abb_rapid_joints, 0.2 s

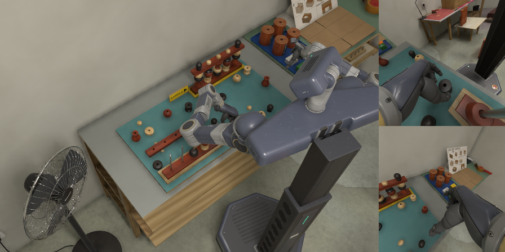R joints 69 70 -76 118 41 -88 90, 500 -283 328, 28 29 -91, 71 -71 0, 72, tips 15 -12 123, 15 106 124, 6 43 74, -10 40 66, -22 39 60. L joints 27 54 -86 58 100 -84 -71, 397 72 77, -39 10 -92, 26 97 0, 35, tips 15 -12 124, 15 -81 125, 6 -44 74, -10 -40 66, -21 -39 60. Torso joints 687. Base. Camera -514 718 1650, 52 -24 -82, -40 -92 1
T_ROB_R: MoveAbsJ [69.0,69.7,-75.5,117.8,41.3,-87.6,90.5], vmax, fine, tool0;
T_ROB_R: g_MoveTo 71.8;
T_ROB_R: Set_thumb [15.1,-12.3,123.0];
T_ROB_R: Set_index [15.4,105.5,123.8];
T_ROB_R: Set_middle [6.0,43.5,74.3];
T_ROB_R: Set_ring [-9.8,40.1,66.3];
T_ROB_R: Set_little [-21.5,38.5,59.9];
T_ROB_L: MoveAbsJ [27.0,54.0,-86.2,58.3,99.6,-84.3,-70.6], vmax, fine, tool0;
T_ROB_L: g_MoveTo 34.9;
T_ROB_L: Set_thumb [14.9,-12.4,124.4];
T_ROB_L: Set_index [14.8,-80.9,125.5];
T_ROB_L: Set_middle [6.2,-43.8,74.1];
T_ROB_L: Set_ring [-10.2,-40.0,66.0];
T_ROB_L: Set_little [-21.0,-39.3,59.6];
Set_torso [686.7];
Set_base [0.0,0.0,0.0];

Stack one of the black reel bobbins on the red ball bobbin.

T_ROB_R: g_MoveTo 71.6;
T_ROB_R: Set_thumb [14.9,-12.0,123.1];
T_ROB_R: Set_index [15.5,105.6,124.1];
T_ROB_R: Set_middle [5.9,43.2,74.9];
T_ROB_R: Set_ring [-9.8,40.2,66.2];
T_ROB_R: Set_little [-21.3,38.5,59.8];
T_ROB_L: MoveAbsJ [26.4,53.1,-86.1,56.6,99.1,-83.8,-71.9], vmax, fine, tool0;
T_ROB_L: g_MoveTo 28.0;
T_ROB_L: Set_thumb [14.9,-17.4,124.4];
T_ROB_L: Set_index [14.8,-75.9,125.5];
T_ROB_L: Set_middle [6.1,-43.5,74.1];
T_ROB_L: Set_ring [-10.2,-39.9,65.8];
T_ROB_L: Set_little [-21.0,-39.0,59.4];
